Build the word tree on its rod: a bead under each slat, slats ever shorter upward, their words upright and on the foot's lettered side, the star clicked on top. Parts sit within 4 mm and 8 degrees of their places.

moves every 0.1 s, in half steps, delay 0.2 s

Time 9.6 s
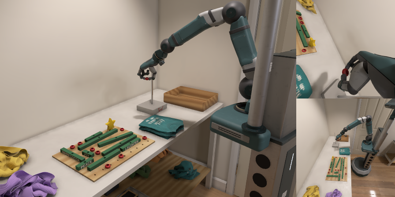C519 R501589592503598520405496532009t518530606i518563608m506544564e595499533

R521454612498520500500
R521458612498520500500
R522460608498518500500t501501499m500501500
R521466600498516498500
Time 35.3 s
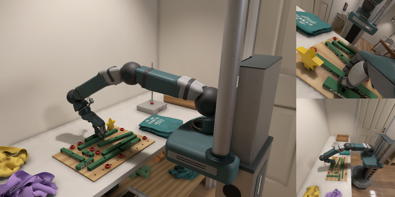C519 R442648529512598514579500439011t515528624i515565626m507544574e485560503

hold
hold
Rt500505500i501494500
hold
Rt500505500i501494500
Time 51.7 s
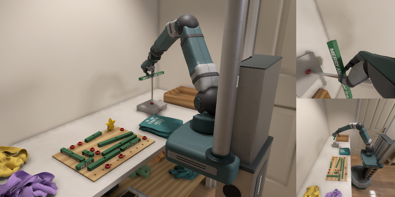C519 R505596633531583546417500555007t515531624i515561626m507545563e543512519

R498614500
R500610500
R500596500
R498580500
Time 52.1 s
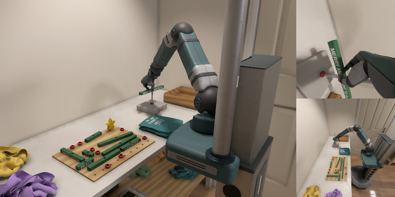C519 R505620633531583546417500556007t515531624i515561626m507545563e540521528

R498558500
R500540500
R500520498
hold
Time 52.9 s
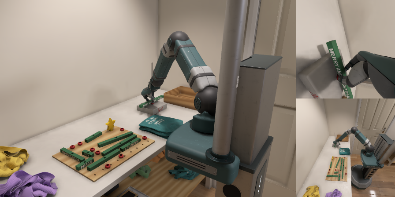C519 R505637633531583546417500555007t515531624i515561626m507545563e537531536

Rt500504500i501498500
Rt499490502i499516502m500499503
Rt499472502i498531501m500499504
Rt499465500i499538498m499499506
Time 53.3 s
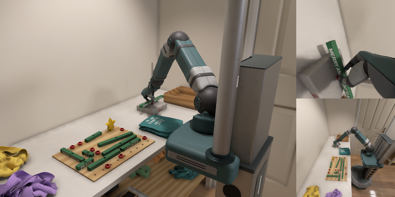C519 R505637633531583546417500555008t515530625i516562626m507545563e537530536

Rt501471498i501527497m499500506
Rt501482497i502515497m500500506
Rt501490497i501506498m500500505
hold
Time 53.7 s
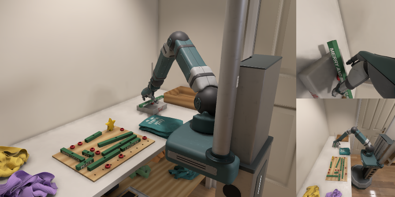C519 R505637633531583546417500555062t515495625i515601625m506544570e537531536

Rt500497499
hold
hold
hold
hold
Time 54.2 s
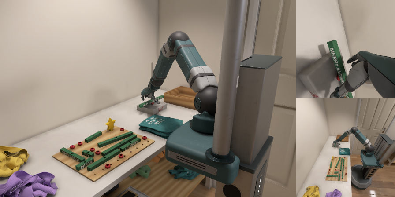C519 R505637633531583546417500555072t515488623i515605624m506544574e537531536

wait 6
R492496487498500502500t500516501i500484500
R480490471497500506500t500517500i500482498
R462482449496502512500t500514498i500485494
R451478429494504517500t500510492i501486484
R445476416491506519500t501512484i501489486
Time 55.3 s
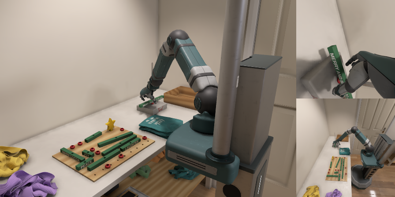C519 R502636629529584545417498556049t515502624i516589623m506544574e536529534

R441476411489506521500i501490491
R437478411487506520500t500510490i500498497
R437480409485504520500t500505497i500499499
R437482409485504518500t499502499i500495499m500500499
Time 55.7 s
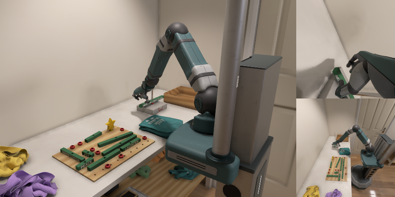C519 R490631612518590539420490559028t517516609i517574608m506544574e534521525

R437484409483504518500t500501499i500496500m500500501
R437488409482504518500t500502499i500500501m500500501
R435490409482506518500i500499500m500500499
R435494409482504518500t501503500i500499500m500500499
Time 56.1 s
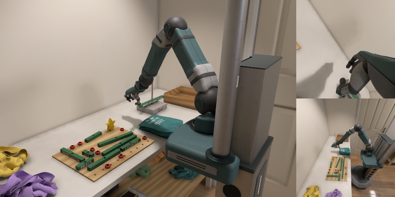C519 R477628593506596529424486563022t516520606i517571607m506544574e531514516

R436500407482504518500t500501500i500497499
R436506407480504515500t500501500i500500501m500500501
R433508408480504515500i500501500
R433512408480504515500
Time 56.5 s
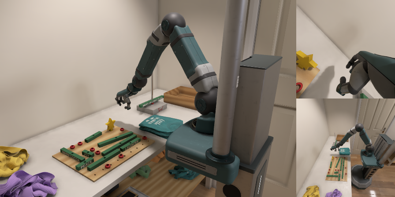C519 R463628571493599514428485568019t517522606i517570607m506544574e527510507

R433514408480504513500
R433518410480502513500
R433522410480502513500
R433526410480502513500
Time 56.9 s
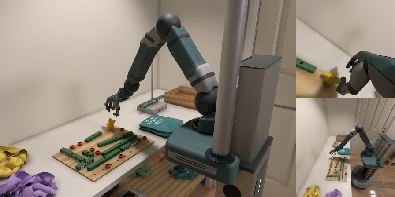C519 R451630555485599502431488571020t516523606i517571607m506544574e522511503

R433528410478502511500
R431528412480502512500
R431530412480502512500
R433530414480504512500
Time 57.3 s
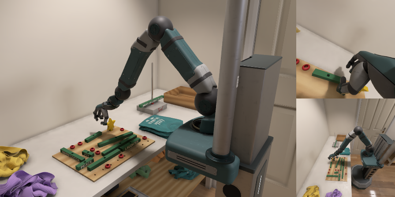C519 R435636535475596487433493574020t516523606i517571607m506544574e512515498

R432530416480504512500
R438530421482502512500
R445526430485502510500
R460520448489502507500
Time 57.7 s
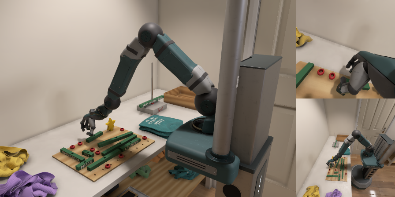C519 R421642517467591475436498576020t516523606i517571607m506544574e503522493

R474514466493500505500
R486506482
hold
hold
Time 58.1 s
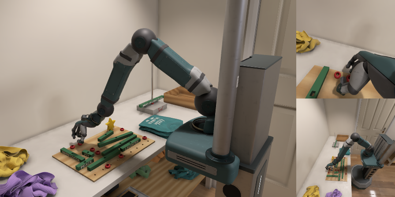C519 R414645510464588470436500577020t516523606i517571607m506544574e498525491

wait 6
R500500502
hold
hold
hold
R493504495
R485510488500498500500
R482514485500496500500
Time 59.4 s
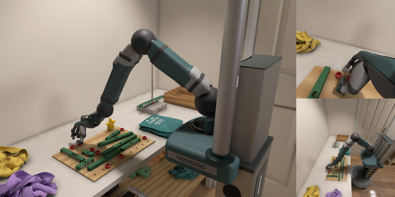C519 R414645510464588470436500577020t516523606i517571607m506544574e498525491

R483516488
R491518493
R496518497
R500520500
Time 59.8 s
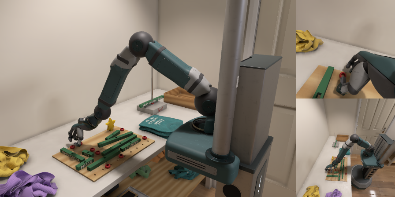C519 R411649507465588469434500575020t516523606i517571607m506544574e495529490

R502518500
R500514500
R500510500
hold
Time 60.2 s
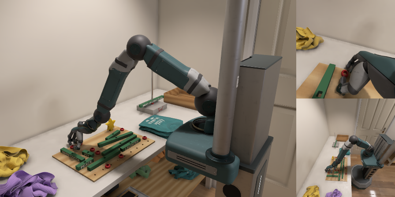C519 R411652507465588469434500575020t516523606i517571607m506544574e494531490

hold
Rt501505500i501495500
hold
hold
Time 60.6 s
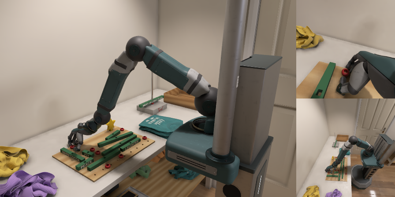C519 R411653507464588469434500575019t516523606i517571607m506544574e493532490

Ri500495500
Rt500501500
Rt500502500i500495500
Rt500499500i500499500
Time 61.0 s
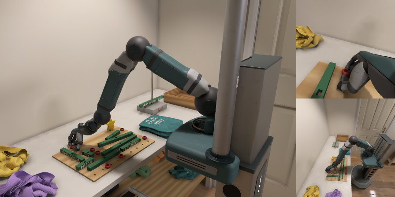C519 R411653507464588469434500575011t517528606i518565608m506544574e493532490

Rt500501499i500498499m500500498
Rt500502499m500500497
Rt501504499i501496498m500500497
Rm500500497
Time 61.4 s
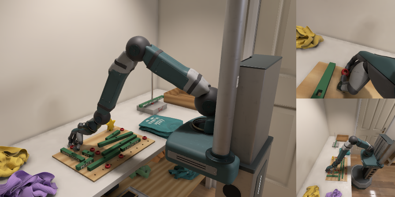C519 R411653507464588469434500575011t517528606i518563608m506544573e493532490

Rm500500497
Rt500503499m500500497
R500498500m500500497
R500486500m500500497
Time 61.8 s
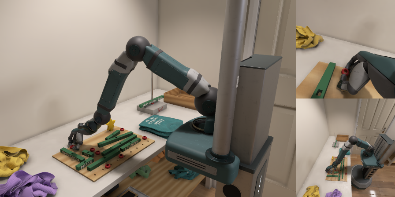C519 R411653507464588469434500575009t518530606i518563607m506544569e493532490

R502472502
R505466505m500501498
R511466511500502500500
R521466527500506500500
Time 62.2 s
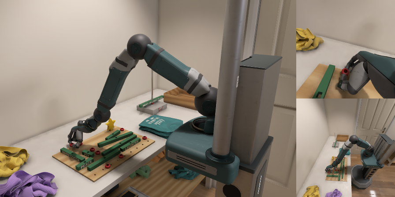C519 R411649507464588469435500576009t518530606i518563607m506544566e495529490

R534462545500510500500
R550456561500514500500
R559448572500516500500
R562442579500518500500
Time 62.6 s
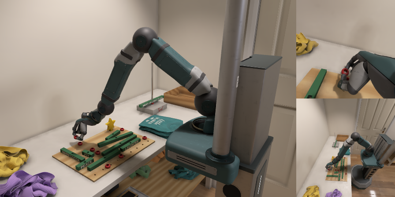C519 R418641516462588472440499580009t518530606i518563607m506545565e502522492

R562440579500518500500
R562438581500520500500
R562436581500520500500
R562436581500520498500
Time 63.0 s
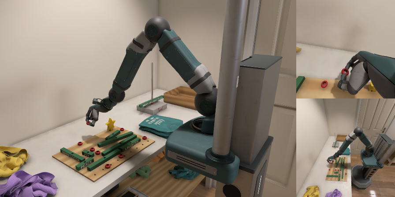C519 R430628532458588478451499587009t518530606i518563607m506545565e515512495

R562438579500518498500
R562438579500520498500
R564438581500520498500
R564438581500520500500
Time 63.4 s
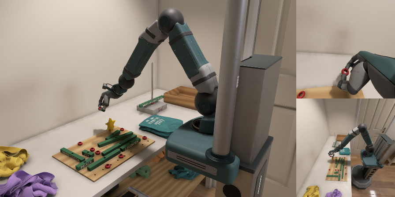C519 R443615548456588483464499593009t518530606i518563607m506545565e527505495

R564438581500520500500
R564440583500520498500
R566442583500520498500
R566444583500520500500
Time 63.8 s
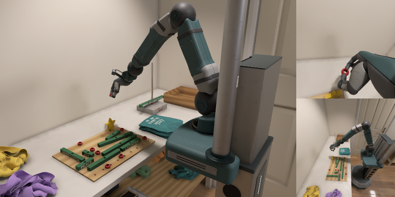C519 R454604562454588489476500597009t518530606i518563607m506545565e535502494

R566444583500522500500
R568448584500520500500
R567450586500520498500
R569450588500520498500
